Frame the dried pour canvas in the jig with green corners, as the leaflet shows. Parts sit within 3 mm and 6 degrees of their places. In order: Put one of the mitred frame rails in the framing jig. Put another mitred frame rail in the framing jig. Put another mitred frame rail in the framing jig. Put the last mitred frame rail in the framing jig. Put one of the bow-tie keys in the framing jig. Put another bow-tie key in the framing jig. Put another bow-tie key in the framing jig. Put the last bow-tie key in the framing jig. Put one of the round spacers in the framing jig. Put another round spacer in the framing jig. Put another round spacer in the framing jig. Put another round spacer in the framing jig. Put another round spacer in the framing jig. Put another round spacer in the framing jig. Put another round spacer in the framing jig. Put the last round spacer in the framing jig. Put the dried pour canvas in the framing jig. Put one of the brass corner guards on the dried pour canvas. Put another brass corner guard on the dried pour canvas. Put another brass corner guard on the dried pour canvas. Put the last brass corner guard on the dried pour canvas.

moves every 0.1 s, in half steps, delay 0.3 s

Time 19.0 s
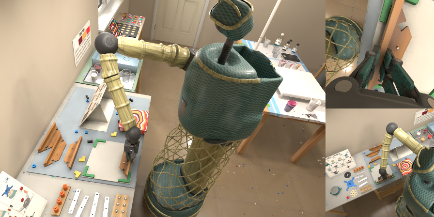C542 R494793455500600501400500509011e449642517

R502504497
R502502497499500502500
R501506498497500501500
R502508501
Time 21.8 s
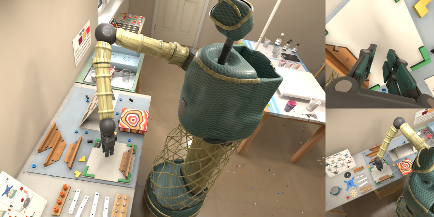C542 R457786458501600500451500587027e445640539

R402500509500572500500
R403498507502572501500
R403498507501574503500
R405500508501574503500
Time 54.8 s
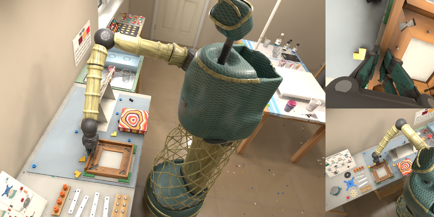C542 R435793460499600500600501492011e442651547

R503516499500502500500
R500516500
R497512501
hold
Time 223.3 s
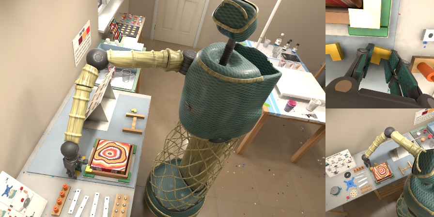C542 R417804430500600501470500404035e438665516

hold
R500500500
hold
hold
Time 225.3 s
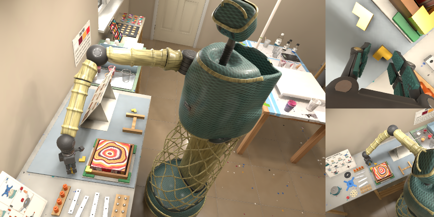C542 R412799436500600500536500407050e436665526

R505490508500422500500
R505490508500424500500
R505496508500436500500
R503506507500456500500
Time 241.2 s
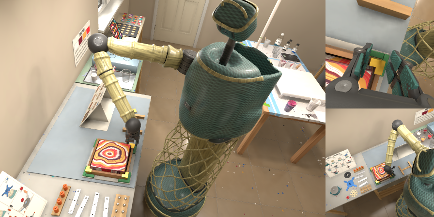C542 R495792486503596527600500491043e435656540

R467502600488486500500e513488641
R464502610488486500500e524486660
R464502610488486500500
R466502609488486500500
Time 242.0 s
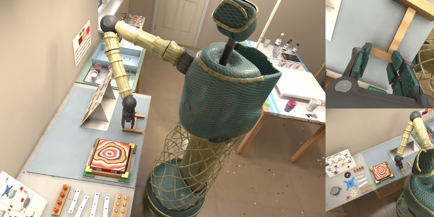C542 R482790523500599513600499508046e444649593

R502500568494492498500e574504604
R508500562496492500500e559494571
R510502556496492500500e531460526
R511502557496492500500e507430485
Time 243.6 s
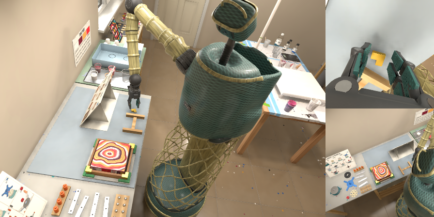C542 R488797579503600492595500532049e473631633

R501486498511500505500
R501484498525498509500
R498490499539498513500
R501500498536500511500
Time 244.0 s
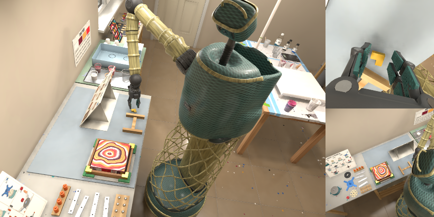C542 R488797579502600494595500532049e473631633

R500508500523500508500
R500508500513500506500
hold
R501500498
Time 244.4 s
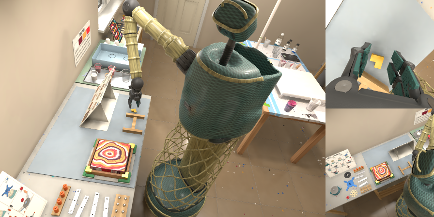C542 R488795578494598517594500533049e468637630

hold
hold
R501510498
R500522496
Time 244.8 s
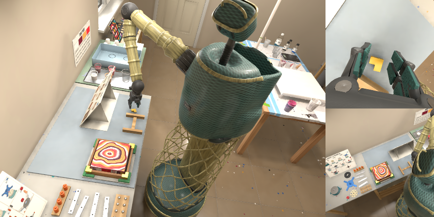C542 R488796579492597523595500533049e467642630

R499528494
R499528497
R500518500
R500506500
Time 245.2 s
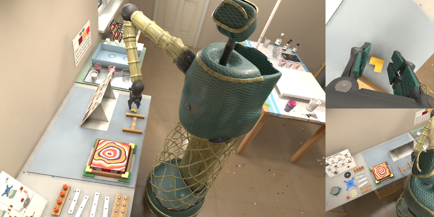C542 R488799578492597522595500533049e467645631

R501500498
R501498498501500498460
R501498498501500498460
R501500498500500500460
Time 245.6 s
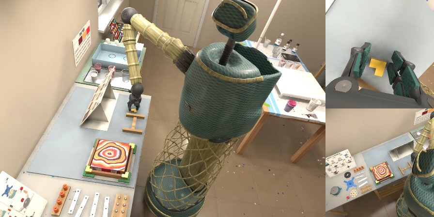C542 R488803578492597522594500533049e467651633

R500500500500500500490
R502500501500500500490
R500500500500500500490
hold
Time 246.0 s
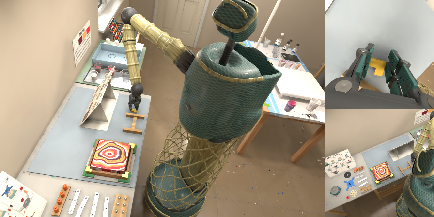C542 R488803578493597523595499533035e467650632

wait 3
R501476498
R499452497
R494450484500496500500e497446479
R486462465500492500500e488468474
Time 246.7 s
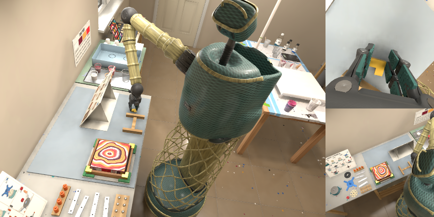C542 R488803578493597523595499533035e467650632

R470478439499484502500
R454490416496478502500
R445494399494476501500
R442492390494472501500
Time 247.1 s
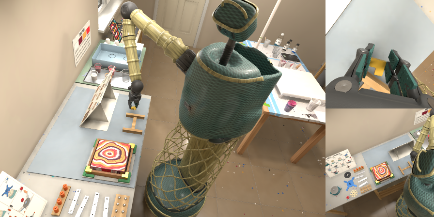C542 R487794576492597522594500535035e465640628

R444490386494472501500
R442492385494472501500
R442492390494472501500e463480394
R442492390494472501500e472478399
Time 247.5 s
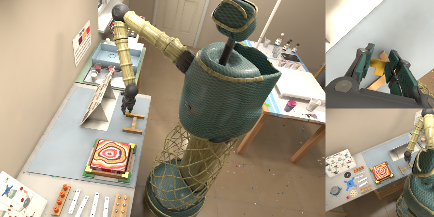C542 R475792553487598518585502552035e454639610

R441492387493470500500e478476396
R441492387493470500500e484474398
R440492389494472501500e488476403
R435492393496472500500e494476404
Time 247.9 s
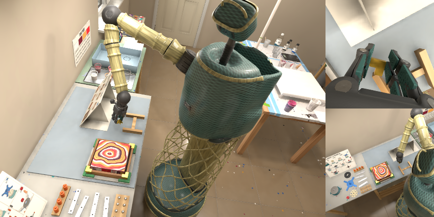C542 R462790529484598512572504569035e444634584

R421492408494470498500
R406492424494468498500
R396492451494470498500
R396492474494474501500e508480469
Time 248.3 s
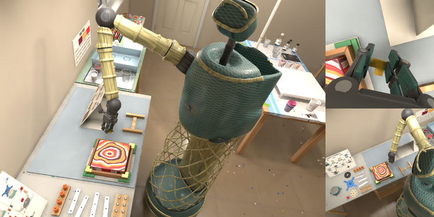C542 R449789504482598504555506583035e441628561

R414492486494478501500e505488484
R447492495496480500500e504490486
R490492494498478499500e503492499
R529494492498478499500e502494508
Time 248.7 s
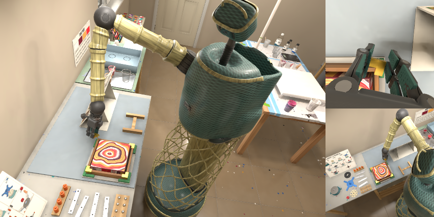C542 R427787492483599496535509593035e443622548

R558494494497480501500
R571496496498482499500
R557506496498488499500
R533514497498494499500
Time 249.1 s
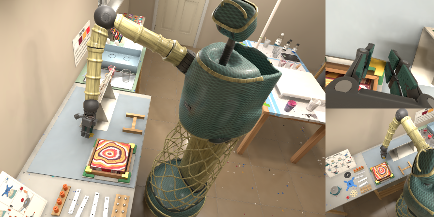C542 R423786490485599492520511597035e443621547

R515512498
R504506500
hold
hold
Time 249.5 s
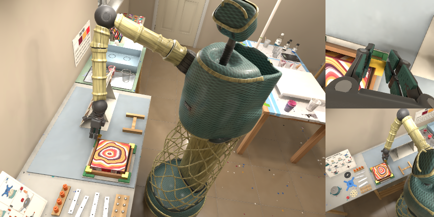C542 R434787489486598489510513599035e443622550

R500506496501498498500
R500514493501496498500
R499516494501496498500
R500512496
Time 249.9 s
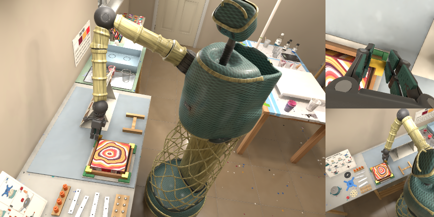C542 R435788489486598489510513599035e442623550

R505506496
R506502494502500501500
R506500494507500507500
R504502493513500513500e498508477
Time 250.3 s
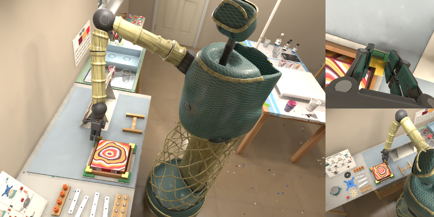C542 R435791488488599489508512599035e442625546

R503502495516500515500e499508464
R502500497516500512500
R504500498509500508500
hold
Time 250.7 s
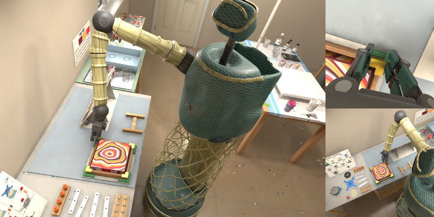C542 R436792487484599493508508599035e441626543

hold
R500500500
hold
hold
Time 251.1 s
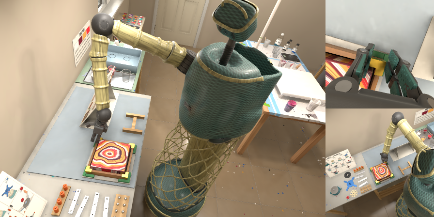C542 R436792486477597501507500600035e442627537

R501498498502500501510
R500500500500500500508
R500500500
hold
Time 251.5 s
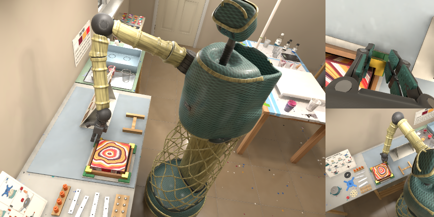C542 R436792486477597501507500600035e441627537

R502486501
R503466499
R501440498502500501518e521442508
R500416500
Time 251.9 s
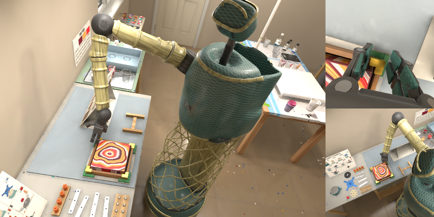C542 R436792486477597501507500600043e442627537

R502404501501500498538
R501404498
R501416498500500500510e540428518
R500436500e530448519
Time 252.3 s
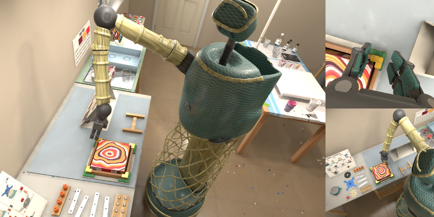C542 R436782486476597502507500600048e446615539

R500462500e519470512
hold
R500498500
R500500500
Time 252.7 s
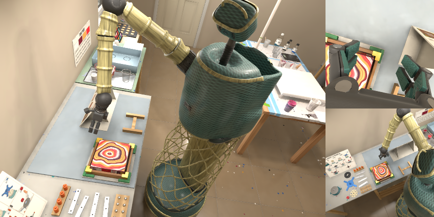C542 R436761487477597501507500600090e455599543

hold
hold
hold
hold
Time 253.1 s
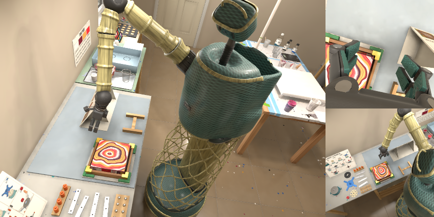C542 R436760487477597502507500600090e456597544

hold
hold
hold
hold
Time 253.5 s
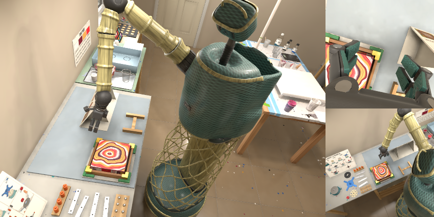C542 R436760487477597502507500600090e456597544

hold
hold
hold
hold
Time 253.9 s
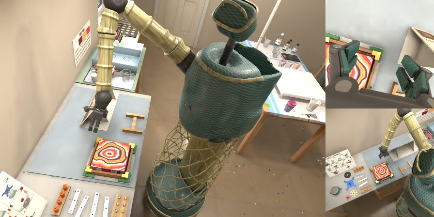C542 R436760487477597502507500600090e456598544

done
